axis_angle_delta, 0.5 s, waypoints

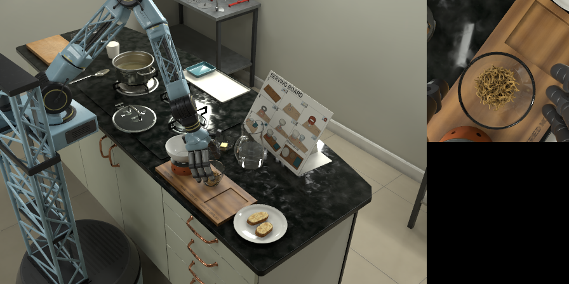R 403 -545 92, 17 -34 -92, -89 -46 1, 128, tips 0 -77 176, 30 74 178, 0 75 178, -30 75 178. Base. Camera -680 -1660 1367, 56 57 -60, 71 -70 0

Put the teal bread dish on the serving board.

position: 10.3 11.9 9.7; rotation: -0.13 0.11 0.99 25.3; gripper: 15.2; thumb: 0.0 -1.3 0.1; index: 0.0 1.3 0.0; middle: 0.0 1.3 0.0; ring: 0.0 1.2 0.0
base: 0.0 0.0 0.0
